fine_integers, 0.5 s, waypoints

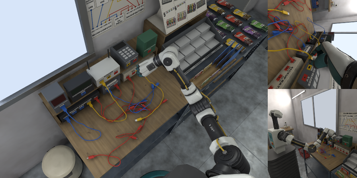R 594 -439 1030, 64 -13 -76, 12 99 -7, 1, tips 15 36 124, 18 59 126, 7 45 62, -10 43 56, -22 42 51. Base. Camera 270 150 1967, 26 -44 -86, -82 -57 5
59385,-43904,103032,1197,24367,-1347,149,1465,3579,12405,1774,5934,12605,676,4521,6227,-1044,4303,5569,-2191,4187,5092,0,0,0

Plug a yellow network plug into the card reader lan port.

63724,-44985,100193,2745,23534,-1223,0,1856,6233,11223,2066,3130,11289,673,4528,6226,-1067,4337,5543,-2127,4114,5124,-8,-6,0
